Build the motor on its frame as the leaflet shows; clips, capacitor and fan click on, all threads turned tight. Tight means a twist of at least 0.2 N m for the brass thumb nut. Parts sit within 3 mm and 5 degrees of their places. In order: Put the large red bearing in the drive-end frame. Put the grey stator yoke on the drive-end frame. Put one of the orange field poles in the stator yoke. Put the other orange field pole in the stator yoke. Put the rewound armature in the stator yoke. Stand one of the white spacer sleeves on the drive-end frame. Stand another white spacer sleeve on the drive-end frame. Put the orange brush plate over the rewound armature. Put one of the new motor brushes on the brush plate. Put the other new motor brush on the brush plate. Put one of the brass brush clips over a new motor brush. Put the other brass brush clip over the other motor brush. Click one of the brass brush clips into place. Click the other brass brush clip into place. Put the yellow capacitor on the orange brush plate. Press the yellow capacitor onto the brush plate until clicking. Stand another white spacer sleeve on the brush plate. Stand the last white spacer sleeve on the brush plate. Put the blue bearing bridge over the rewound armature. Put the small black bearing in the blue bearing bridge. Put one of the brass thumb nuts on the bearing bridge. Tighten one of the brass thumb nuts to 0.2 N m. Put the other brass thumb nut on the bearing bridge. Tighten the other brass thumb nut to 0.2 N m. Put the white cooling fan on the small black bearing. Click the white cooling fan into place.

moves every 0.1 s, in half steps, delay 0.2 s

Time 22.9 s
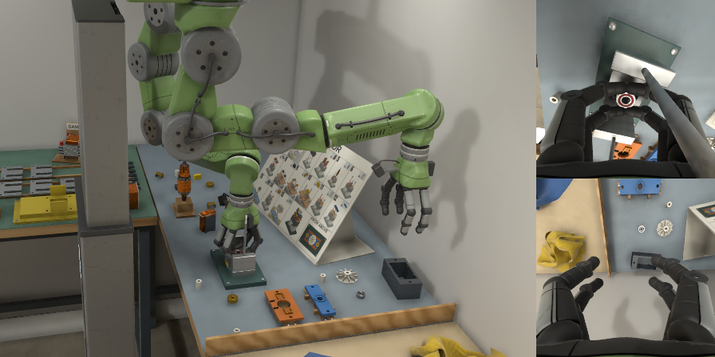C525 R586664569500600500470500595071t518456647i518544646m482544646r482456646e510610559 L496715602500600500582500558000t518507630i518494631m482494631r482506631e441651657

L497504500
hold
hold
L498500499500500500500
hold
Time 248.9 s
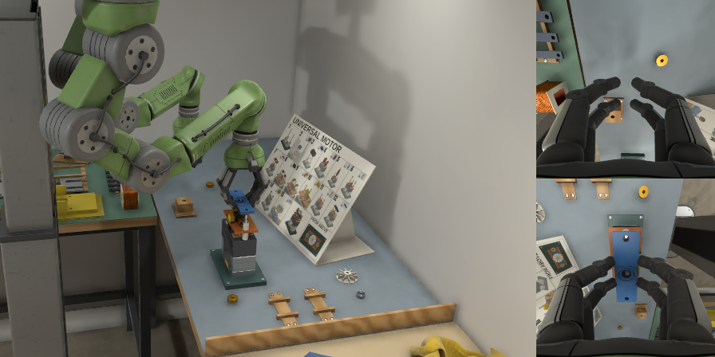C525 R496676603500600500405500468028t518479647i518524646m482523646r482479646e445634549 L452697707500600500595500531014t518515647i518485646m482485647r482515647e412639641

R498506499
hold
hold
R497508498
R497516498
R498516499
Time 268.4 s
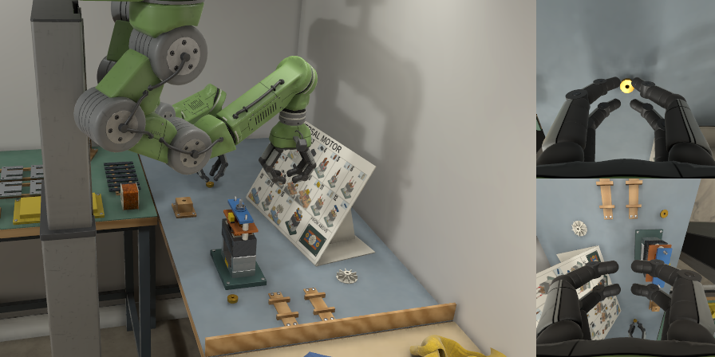C525 R527658596499600500405499470014t518484630i518514630m482514630r482486630e468622554 L468714720500600500590500544014t518515647i518485646m482485647r482515647e434644651

R589498447r500499500 L498498499
R577496430
R560496415e531500488
R537496403e513500480
R517494396e496502475
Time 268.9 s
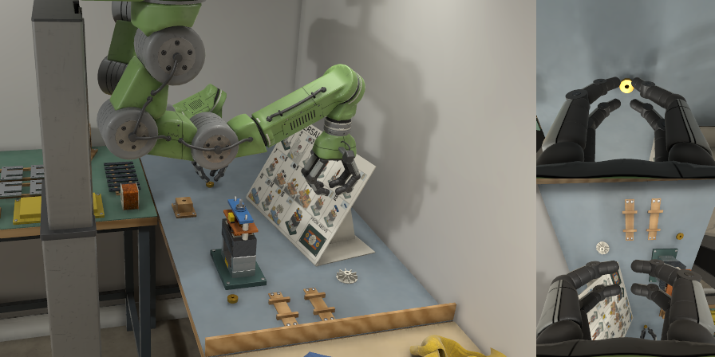C525 R549658580499600500405499470014t518485631i518515631m482515631r482485630e480620556 L468714720500600500590500544014t518515647i518485646m482485647r482515647e434645651

R498494394e486502472
R487494396e482504474
R484494407e484502478
R486494418e489500484
R491496438
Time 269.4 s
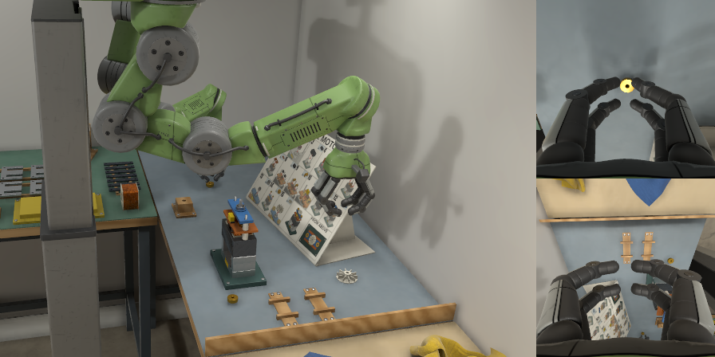C525 R549656553500600501405500470014t518485631i518515631m482515631r482485630e477620549 L468714720500600500590500544014t518515647i518485646m482485647r482515647e434644651

R494498458
R495500479
hold
hold
hold
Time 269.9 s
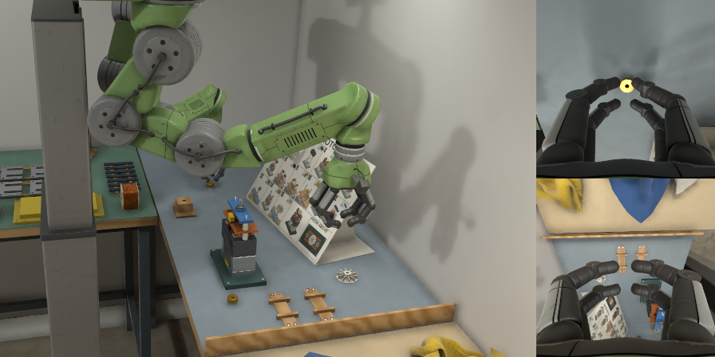C525 R548656544500600500405500470014t518485631i518515631m482515631r482485630e476620547 L468714720500600500590500544014t518515647i518485646m482485647r482515647e434644651

hold
L502512501
L502524504
L500528503
L500522500
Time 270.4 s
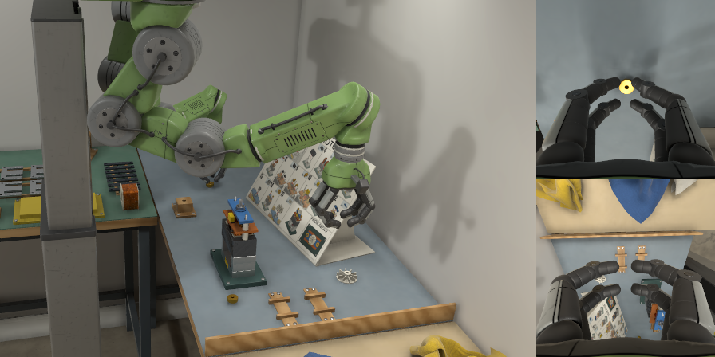C525 R548656544500600500405500470014t518485631i518515631m482515631r482485630e476620547 L468716721500600500590500544014t518515647i518485646m482485647r482515647e435645652

L498518499
L498512499500500500500
hold
hold
Lt500497500i500502500m500503500r500497500
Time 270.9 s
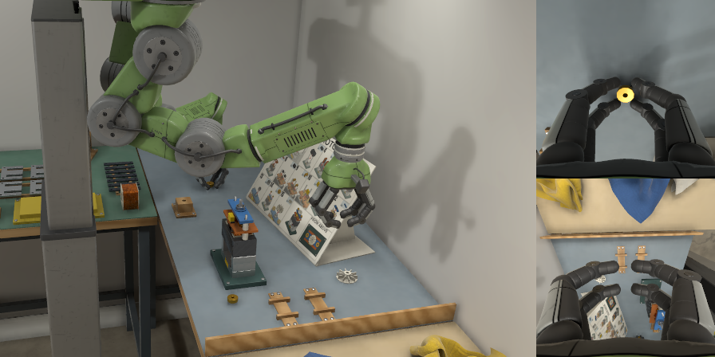C525 R548656544500600500405500470014t518485631i518515631m482515631r482485630e476620547 L468721721500600500590500544014t518515647i518485646m482485647r482515647e435646652

L498500499t500495500i500505500m500506500r500494500
Lt500495500
Lt500495500i500505500m500506500r500494500
Lt500495500i500505500m500506500r500494500
Lt500495500i500505500m500505500r500495500
Lt500496500i500505500
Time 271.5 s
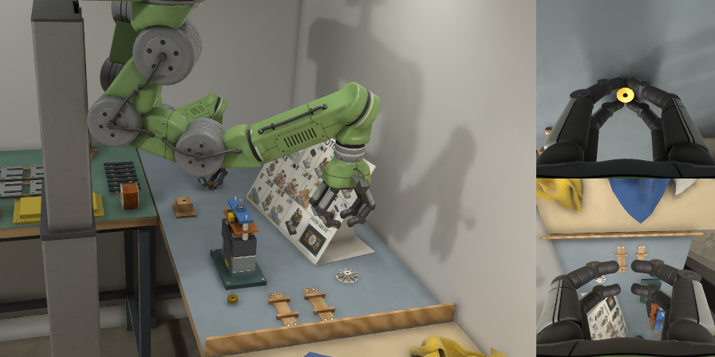C525 R548656544500600500405500470014t518485631i518515631m482515631r482485630e476620547 L468721721500600500590500544000t519508647i518491647m482493647r482507647e435646652

Lt500497498i500505498m500506497r500494497
Lt500492496i500512494m500513493r500487493
Lt500488493i500518490m500520489r500480489
Lt500486493i500519490m500521489r500479489
hold
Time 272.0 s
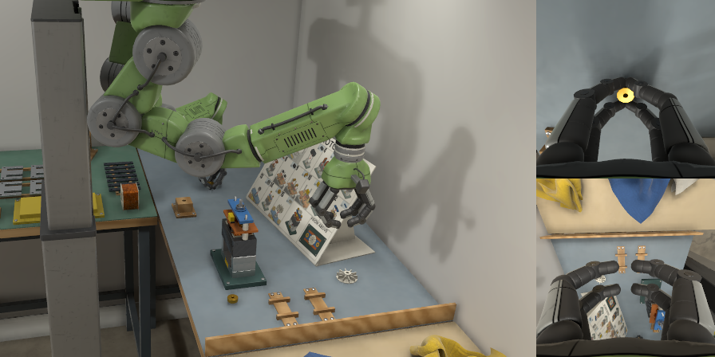C525 R548656544500600500405500470014t518485631i518515631m482515631r482485630e476620547 L468721721500600500590500544000t519505646i518494646m482494646r482505646e435646652

hold
L498478499
L501456498
L518436499500492500500
L537426497500484500500
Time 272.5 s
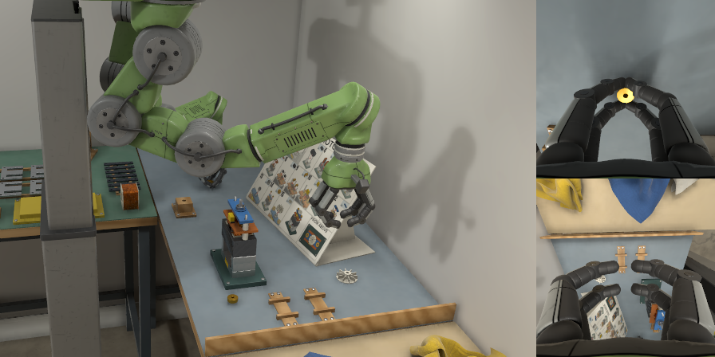C525 R548656544500600500405500470014t518485631i518515631m482515631r482485630e476620547 L469715721500600500590500544000t519505646i518494646m482495646r482505646e435645652

L558422496500476500500
L573426492500470500500
L579430487499466502500
L580436479499464502500
L579442467498462499500
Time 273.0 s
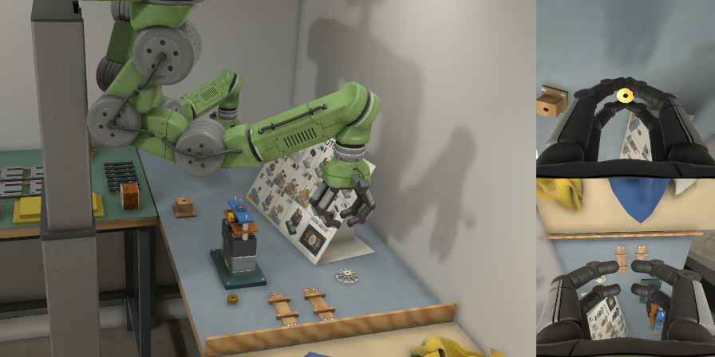C525 R548656544500600500405500470014t518485631i518515631m482515631r482485630e476620547 L484698719499600500578500563000t519505646i518494646m482495646r482505646e440641656

L577448450500458497500
L574452437501456498500
L568458428500456500500
L564464423498456499500
L561468418498456499500
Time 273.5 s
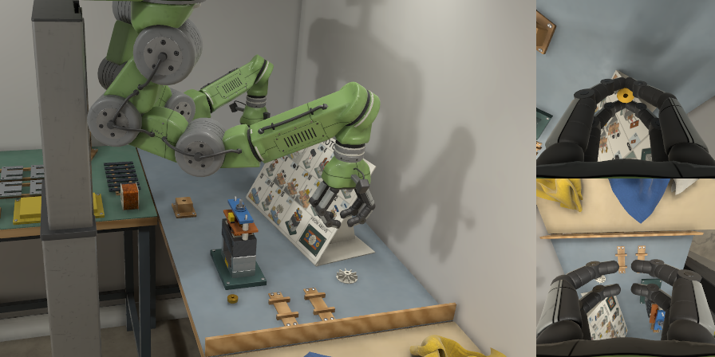C525 R548656544500600500405500470014t518485631i518515631m482515631r482485630e476620547 L506684703499600501545500589000t519505646i518494646m482495646r482505646e447638656

L554468413498456499500
L548468411498456499500
L542468409498456499500e516486482
L537468406498456499500
L531468401498454499500
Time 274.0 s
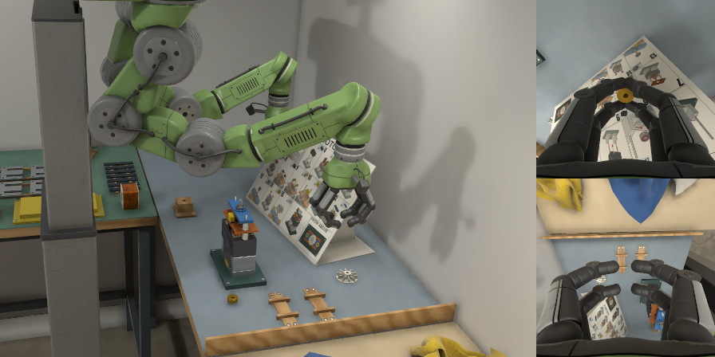C525 R548656544500600500405500470014t518485631i518515631m482515631r482485630e476620547 L520675680500600501506499600000t519505646i518494646m482495646r482505646e451636652

L522472399498452499500
L509476397498452499500
L494484396497450500500
L482490397497450500500
L470492399497450500500
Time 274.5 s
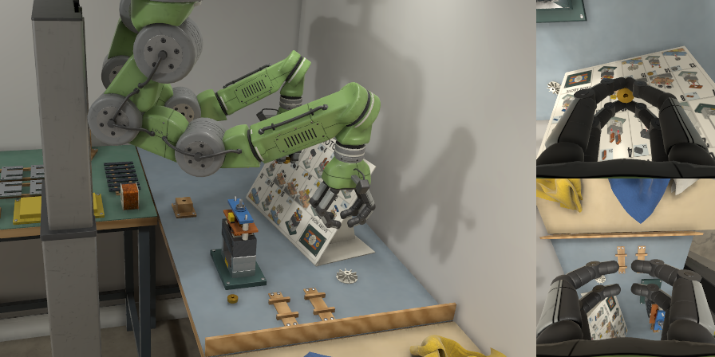C525 R548656544500600500405500470014t518485631i518515631m482515631r482485630e476620547 L524670656500600500467500594000t519505646i518494646m482495646r482505646e452635646

L465496399500450500500
L461498401500450500500
L459500400497450500500
L459500400497450500500
L459500400497450500500
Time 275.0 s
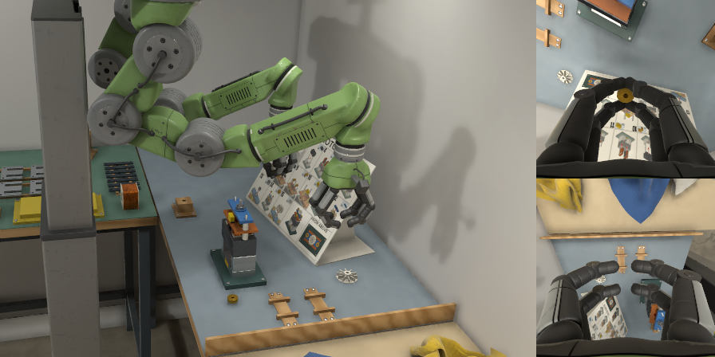C525 R548656544500600500405500470014t518485631i518515631m482515631r482485630e476620547 L514669626500600500425500566000t519505646i518494646m482495646r482505646e444634640

L458500402497450500500
L458500402499450502500
L460500403500452500500
L464504411498456499500
L469506425497462500500
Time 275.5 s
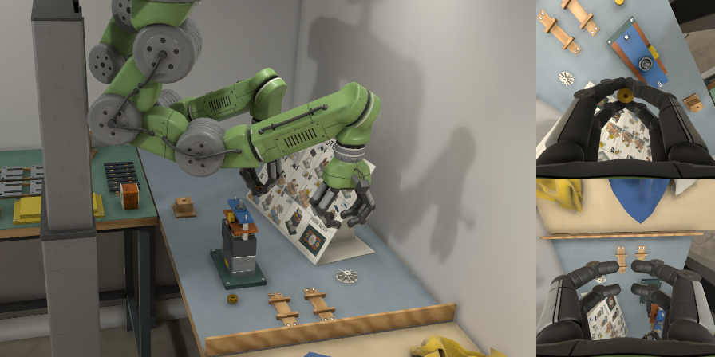C525 R548656544500600500405500470014t518485631i518515631m482515631r482485630e476620547 L505669602500600501405500531000t519505646i518494646m482495646r482505646e442634636

L478510449497474500500
L486516472497484500500
L493512490
hold
L499498502500500500500
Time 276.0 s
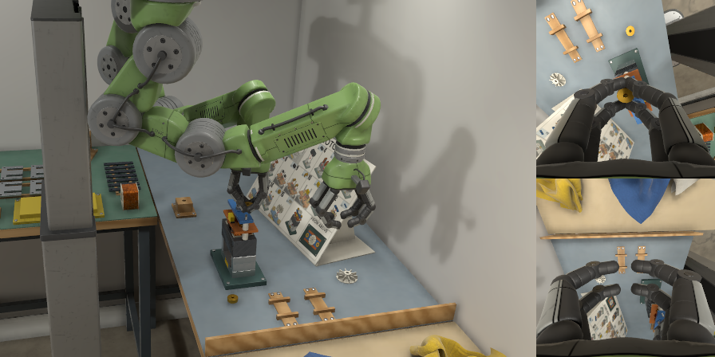C525 R548656544500600500405500470014t518485631i518515631m482515631r482485630e476620547 L500672590500600500401500510000t519505646i518494646m482495646r482505646e443638633

hold
L497498500
hold
hold
L498500503
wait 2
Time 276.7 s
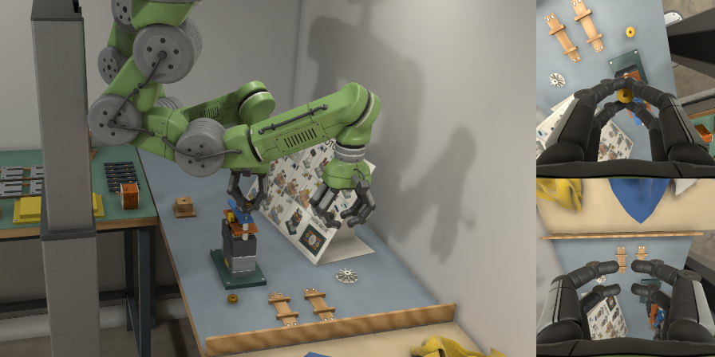C525 R548656544500600500405500470014t518485631i518515631m482515631r482485630e476620547 L500672590500600500401500510000t519505646i518494646m482495646r482505646e443637633

hold
L496500502500480500500
L496502502500460500500
L496502502500452500500
L496502502500452500500
L496504502501456498500
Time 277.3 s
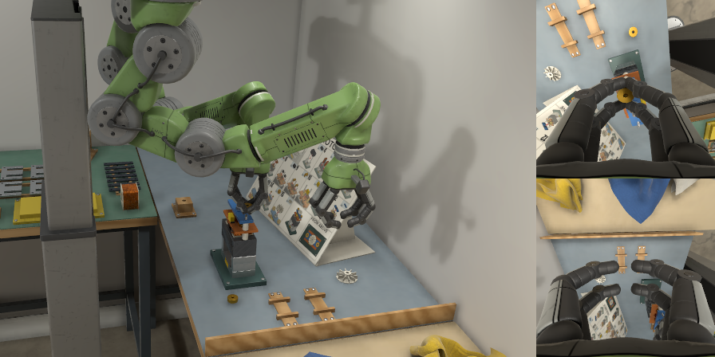C525 R548656544500600500405500470014t518485631i518515631m482515631r482485630e476620547 L500672590500600500400500492000t519505646i518494646m482495646r482505646e443638634

L496508502501462498500
L497512500500476500500
L499518502
L499516502
L497512500
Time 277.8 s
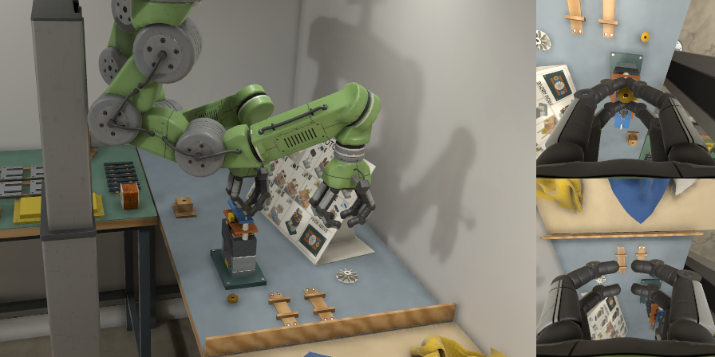C525 R548656544500600500405500470014t518485631i518515631m482515631r482485630e476620547 L500675591500600500408500461000t519505646i518494646m482495646r482505646e442641634

L496508502
hold
hold
L498502503500508500500
L498502503500548500500
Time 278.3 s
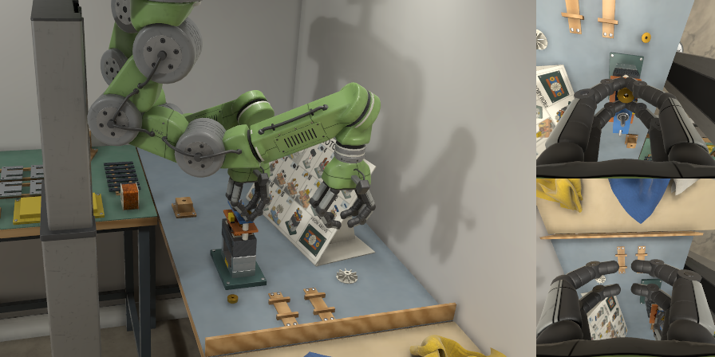C525 R548656544500600500405500470014t518485631i518515631m482515631r482485630e476620547 L500677590500600500408500461000t519505646i518494646m482495646r482505646e442642634

L498500503500594500500
L498500503500618500500
L498500503500624500500
L498500503500624500500
L498500503500624500500
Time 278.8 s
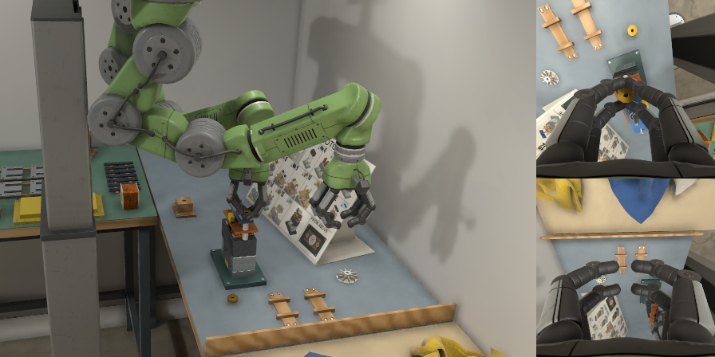C525 R548656543500600500405500470014t518485631i518515631m482515631r482485630e476620547 L500677590500600500404500526000t519504646i518494646m482495646r482505646e441639634

L498500503500624500500
L498500503500624500500
L498500503500624500500
L498500503500624500500
L498500503500622500500
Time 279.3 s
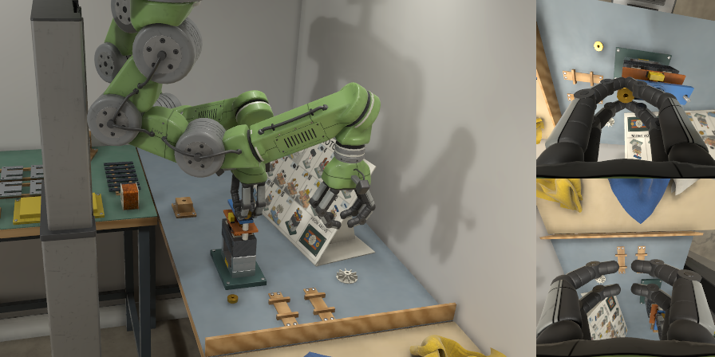C525 R548656544500600500405500470014t518485631i518515631m482515631r482485630e476620547 L500677590500600500492500600000t519504646i518494646m482495646r482505646e440634635

L498500503500624500500
L499500504500624500500
L499500504500622500500
L498498503500622500500
L498498503498622499500
